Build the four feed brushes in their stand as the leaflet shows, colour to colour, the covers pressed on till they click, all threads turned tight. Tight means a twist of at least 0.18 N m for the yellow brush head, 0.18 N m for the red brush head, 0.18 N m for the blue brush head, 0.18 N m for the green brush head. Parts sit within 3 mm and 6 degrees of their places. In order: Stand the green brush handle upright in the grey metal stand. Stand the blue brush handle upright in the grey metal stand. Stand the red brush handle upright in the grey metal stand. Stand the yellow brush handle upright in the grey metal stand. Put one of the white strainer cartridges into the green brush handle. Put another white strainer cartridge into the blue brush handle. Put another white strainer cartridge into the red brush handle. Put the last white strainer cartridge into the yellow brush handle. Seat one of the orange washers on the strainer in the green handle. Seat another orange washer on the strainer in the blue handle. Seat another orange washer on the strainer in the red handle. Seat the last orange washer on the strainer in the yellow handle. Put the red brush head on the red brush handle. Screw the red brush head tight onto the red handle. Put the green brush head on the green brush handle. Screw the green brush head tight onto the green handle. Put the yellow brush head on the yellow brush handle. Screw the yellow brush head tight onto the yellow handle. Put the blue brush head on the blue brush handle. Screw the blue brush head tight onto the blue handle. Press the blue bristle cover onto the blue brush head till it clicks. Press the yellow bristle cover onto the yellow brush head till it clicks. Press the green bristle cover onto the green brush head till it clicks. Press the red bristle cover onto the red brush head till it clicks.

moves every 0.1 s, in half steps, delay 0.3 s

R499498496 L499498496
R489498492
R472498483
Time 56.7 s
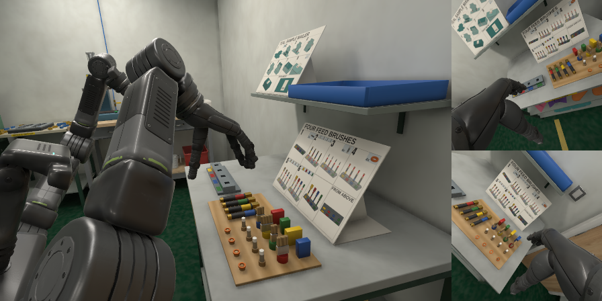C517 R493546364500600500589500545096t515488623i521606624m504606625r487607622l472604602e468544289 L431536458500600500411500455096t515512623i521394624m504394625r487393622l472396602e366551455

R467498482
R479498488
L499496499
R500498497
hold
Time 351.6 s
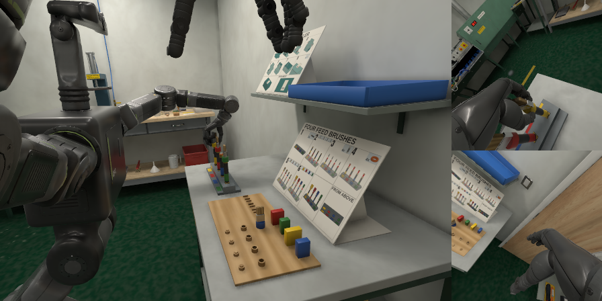C517 R500494316500600500598500520096t515488623i521606624m504606625r487607622l472604602e449510279 L482581549500600500594500465021t516472624i524436626m506435625r490460561l479460555e431519532

L499500499500612500500t501480494r500499498l500499498
L500500500500612500500
L500500500500612500500e396556527
L499500501500612500500r500499499l500499499
L497500503500612500500
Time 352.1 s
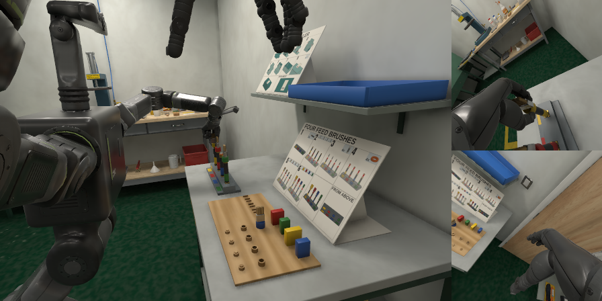C517 R500494316500600500598500520096t515488623i521606624m504606625r487607622l472604602e449510279 L482581548500600500532500405021t516472624i524436626m506435625r490459558l478459553e414520538

L499500501500612500500
L500500500499608499500r499499499
L500500500499606499500
L499500501499602499500
L500500503499598499500
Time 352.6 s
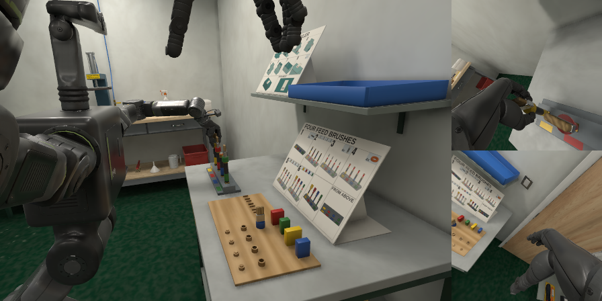C517 R500494316500600500598500520096t515488623i521606624m504606625r487607622l472604602e449510279 L482581548499600500441500419021t516472624i524436626m506435625r490458557l478458551e389533541

L500500503497594500500
L501500501497594500500
L501500501497594500500
L501500501500598500500
Re500500500 L501500501500604500500e574462505
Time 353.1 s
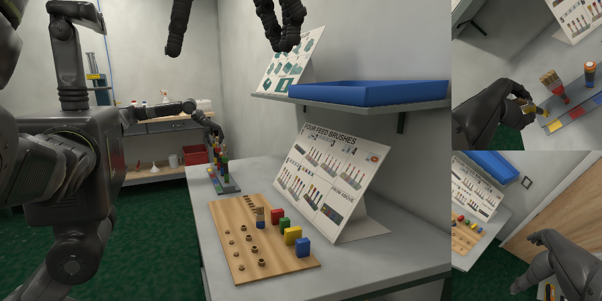C517 R500494316500600500598500520096t515488623i521606624m504606625r487607622l472604602e449510279 L482581548500600501400500490021t516472624i524436626m506435625r489457556l478458551e381537540

L503500500500608500500
L501498501500610500500
L503500500500614500500
L501500499500616500500
L501500499500614500500t500481494
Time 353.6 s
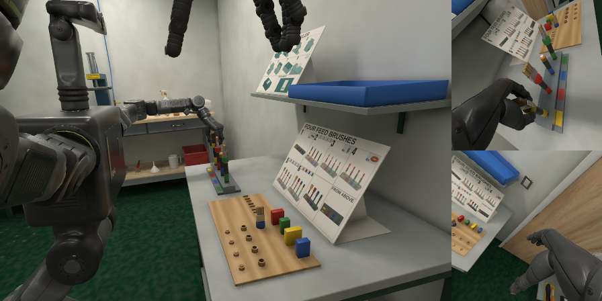C517 R500494316500600500598500520096t515488623i521606624m504606625r487607622l472604602e449510279 L482581549500600500426500567021t516472624i524436626m506435625r489457556l478458551e395530542

L500500500500614500500
L500500500501614501500e604496459
L499500499501602501500t500487496i499507498m500506498
L499498499501564501500t500497500i500502500m500501500e548488477
Lt500501500i500499500m500499500
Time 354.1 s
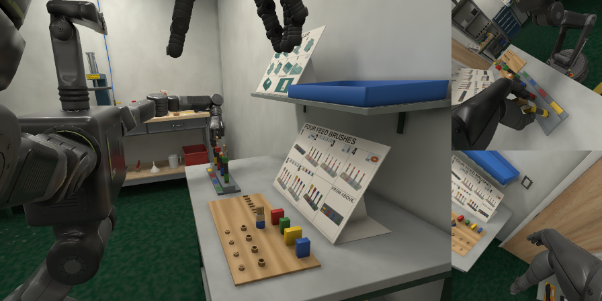C517 R500494316500600500598500520096t515488623i521606624m504606625r487607622l472604602e449510279 L482581549501600500511500599021t516472624i524436626m506435625r489457556l478458551e423527537

Lt500501500i500498500m500498500
L499500501501500501500t500501500i500498500m500498500
Lt500502500i500498500m500497500
Lt499506500i500493500m500494500r500501502l500501501
Lr501503503l501502504
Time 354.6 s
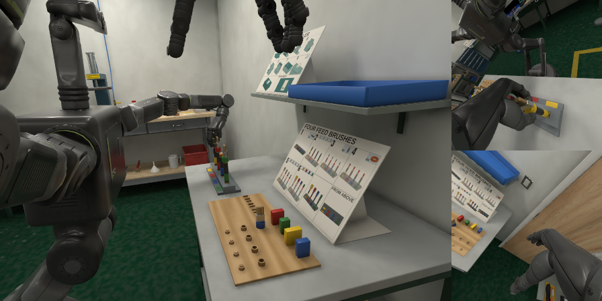C517 R500494316500600500598500520096t515488623i521606624m504606625r487607622l472604602e449510279 L482581548500600499555500583025t517474625i524435626m506434625r489457556l478458551e433526532

Lm500496500r500502506l500501503
Lt499501500r500501504l501501505
Ll500500503
Lr500500502
L499498501500488500500r500500502l500500502
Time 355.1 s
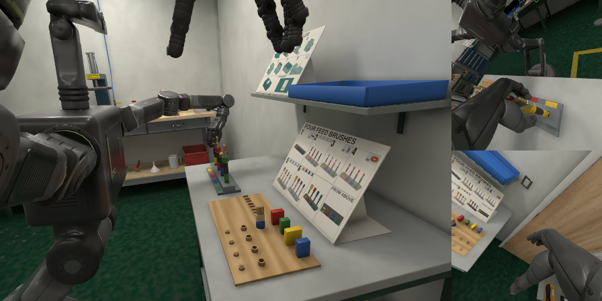C517 R500494316500600500598500520096t515488623i521606624m504606625r487607622l472604602e449510279 L482581548500600500555500583037t516480625i524427626m506427625r490460560l478459554e434526532

L499498501500450500500r500500502
L497500500500412500500r500500502
L497498500500392500500r500500502l501501501e406500539
L497496500500386500500
L499496499499386499500
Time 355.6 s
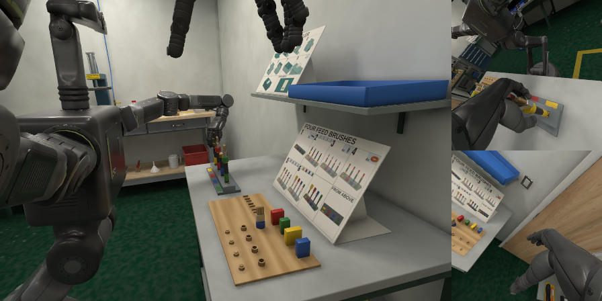C517 R500494316500600500598500520096t515488623i521606624m504606625r487607622l472604602e449510279 L483581549500600500545500589038t515480625i524427626m506427625r490460564l478460558e432526533

L499498499500386497500
L499498499500388497500
L500496497500388497500
L500496497499392499500
L501498496499394499500
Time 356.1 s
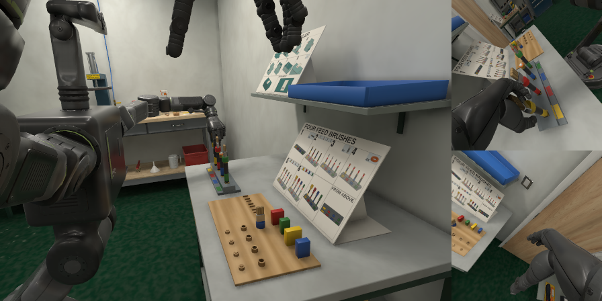C517 R500494316500600500598500520096t515488623i521606624m504606625r487607622l472604602e449510279 L482582549499600500455499589038t515480625i524427626m506427625r490460566l479461559e406528541

L503498497501400499500
L501498499501404499500
L501496499501406499500
L501498499500406500500
L501498499500404500500
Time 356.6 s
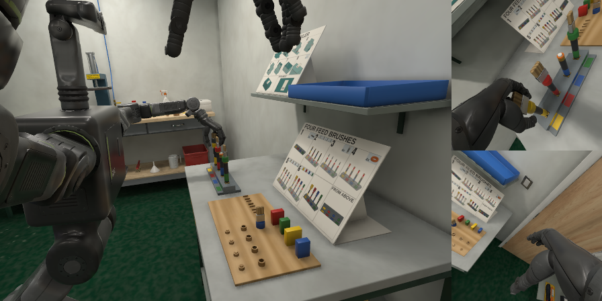C517 R500494316500600500598500520096t515488623i521606624m504606625r487607622l472604602e449510279 L482582549499600500402499521038t515480625i524427626m506427625r490460566l479461559e384536541

L503500500500400500500
L503498500500394500500
Re501500501 L503500500500390500500e575462506
L503500500501388501500
L501496504501386501500
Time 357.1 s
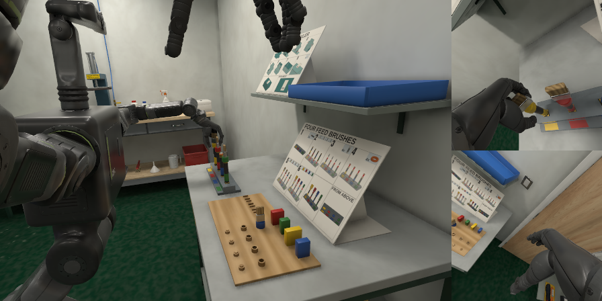C517 R500494316500600500598500520096t515488623i521606624m504606625r487607622l472604602e449510279 L482581548500600500417500444038t515480625i524427626m506427625r490460566l479461559e383536541

L500500500500386503500
L500500500500386503500e609460480
L500500500500386503500
L500498500500386503500
L499498499499386501500e586490472
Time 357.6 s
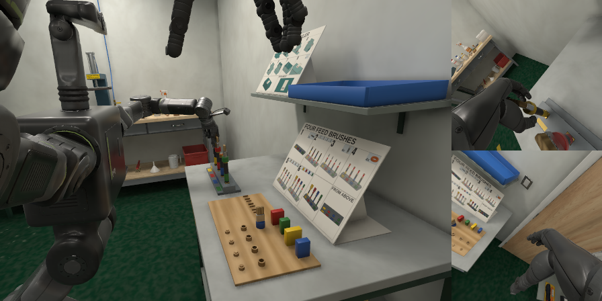C517 R500494316500600500598500520096t515488623i521606624m504606625r487607622l472604602e449510279 L482581549501600499495500400038t515480625i524427626m506427625r490460566l479461559e403527541

L499498499499386501500
Re500498500 L500498500499392501500t500496500i499505500m500503500e566488470
L500500500500416503500t500494500i499507500m500505500e549484473
L500496500501446501500i500507499
L497496500500474500500t500495499i500507499m500505500
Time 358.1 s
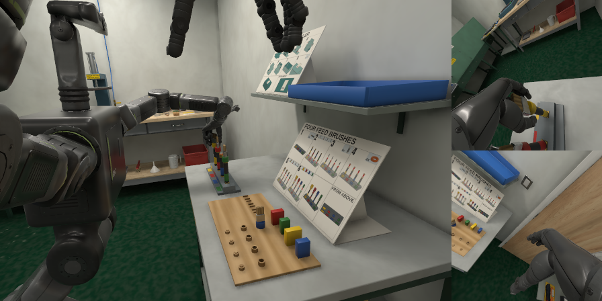C517 R500494316500600500598500520096t515488623i521606624m504606625r487607622l472604602e449510279 L482581549501600500579499439038t515480625i524427626m506427625r490460566l479461559e425522535

L497498500t500495500i500506500m500505500
Lt500501500i500499500m500505500
Li500499500m500505500
Lt501493498i499504499m500502499
Lt501484496i499509498m500503498r500499498l500500498
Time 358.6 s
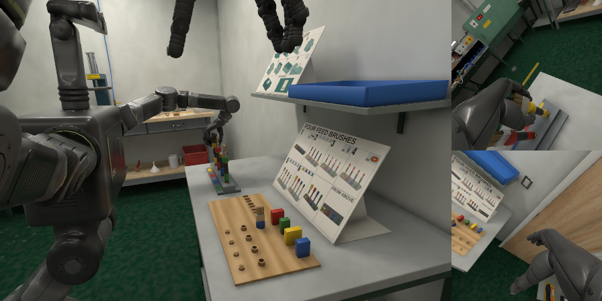C517 R500494316500600500598500520096t515488623i521606624m504606625r487607622l472604602e449510279 L482581548500600500597500478024t515474625i524436626m506434625r490460566l479461559e432521532

Li499507498r500500497l501500497
Lt501485496i499508498m499505498r500500497
Lm499506498r500500497l501499498
L500498500500508500500r500500497l500500498
L500498500500524500500t501485496i499509497l500500498e490490502
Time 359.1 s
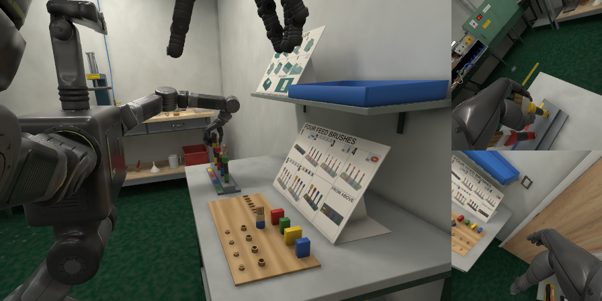C517 R500494316500600500598500520096t515488623i521606624m504606625r487607622l472604602e449510279 L482581549500600500597500477022t515473624i524436625m507435625r490460563l479461557e432521532

L500498500500554500500r500499497l500500498
L499498499500588500500
L499498499500612500500r500499497l500499498e437490525
L497498500500620500500t501484496m500506498l500499498
L499498501500622500500t501482495i498510497m500507497r500499498
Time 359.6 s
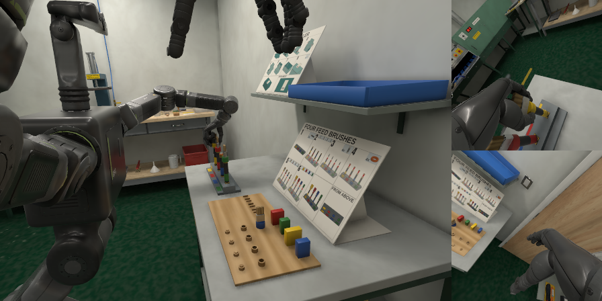C517 R500494316500600500598500520096t515488623i521606624m504606625r487607622l472604602e449510279 L482581549500600500589500455022t515473624i524437625m506436625r490459559l479460554e430520532

L499500499499620499500t502480494i498511497m500508497l500499499
L499500499499622499500r500499499
L499500499499620499500r499498499
L499500501500620500500
L499500501501620499500
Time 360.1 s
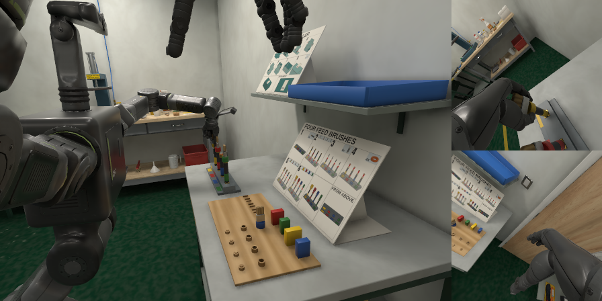C517 R500494316500600500598500520096t515488623i521606624m504606625r487607622l472604602e449510279 L482581548500600499509499400021t515472624i524437625m506436625r490458556l478459551e411521539

L499500501501618499500
L499498501499610499500
L500500503497602500500
L501500501499598499500
L501500501499594499500
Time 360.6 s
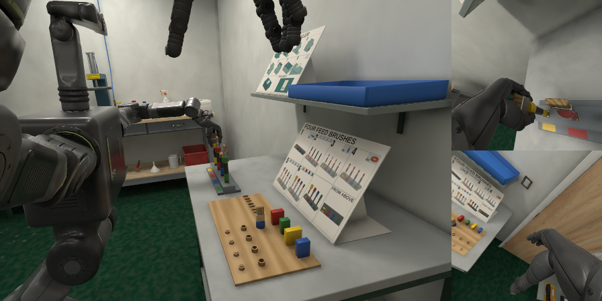C517 R500494316500600500598500520096t515488623i521606624m504606625r487607622l472604602e449510279 L482581548499600501421500439021t515472624i524437626m506436625r489457556l478458551e386535541

L501500501499594499500
L501500501497596500500
L501498501499600501500
L501498501500606500500
L501500501500612500500
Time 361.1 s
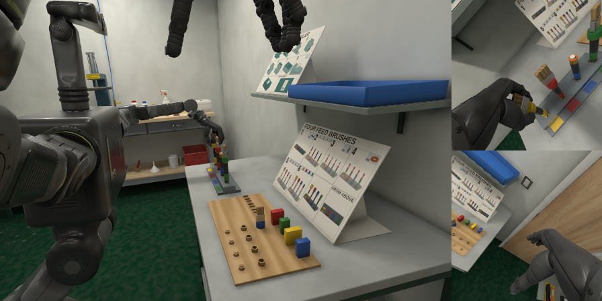C517 R500494316500600500598500520096t515488623i521606624m504606625r487607622l472604602e449510279 L482581548500600501401500515021t515472624i524437626m506436625r489457556l478458551e382537541

L501500499500618500500
L501500499500620500500
L501500499500622500500e634480474
L500500500500622500500
L500498500501624501500
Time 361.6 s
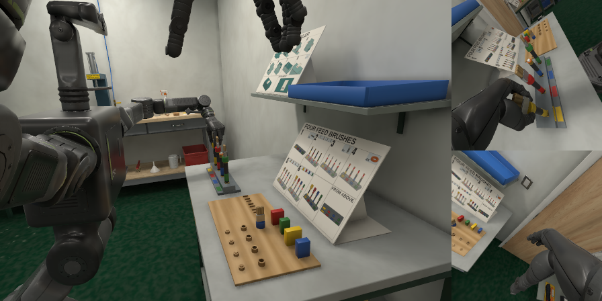C517 R500494316500600500598500520096t515488623i521606624m504606625r487607622l472604602e449510279 L482581549500600500453500588021t515472624i524437626m506436625r489457556l478458551e401530541

L500500500501616501500t500485496i498509497m500506498e600494458
L500498500500576503500t500495499i499503499m500502499
L499498499501534501500t500501500i500499500m500499500
Lt500501500i500499500m500499500
Lt500501500i500498500m500498500
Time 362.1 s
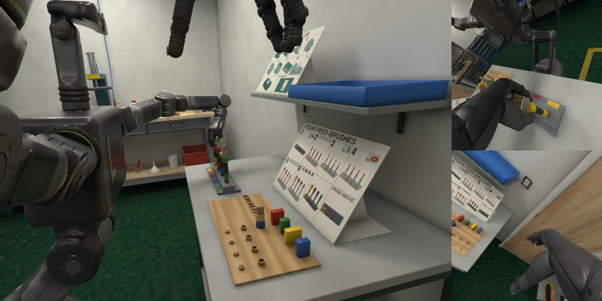C517 R500494316500600500598500520096t515488623i521606624m504606625r487607622l472604602e449510279 L483582548501600499547500588022t515473624i524437626m506436625r489457556l478458551e430527534

L497498503501500501500t500502500i500498500m500498500
Lt500505500i500493500m500494500r500501501l500501501
Lt500506500i500492500m500494500l500500503
Lt500503500i500495500r500502506l501502505
Lr500501504l501501503
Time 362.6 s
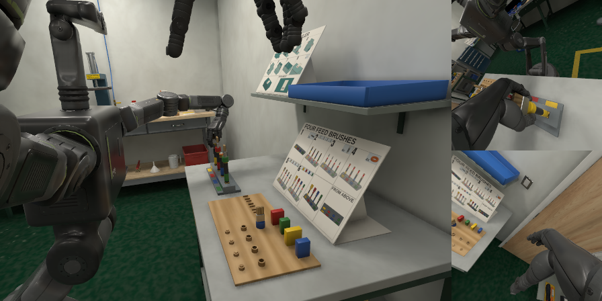C517 R500494316500600500598500520096t515488623i521606624m504606625r487607622l472604602e449510279 L482581549500600500554500584028t515476624i524433626m506433625r489457556l478458551e433527532

L500498500500492500500r500501506l501502504
L500500500500454500500r500501505
L500500500500412500500l501501503
L496498501500386500500e396502541
L496496501500380500500r500500501
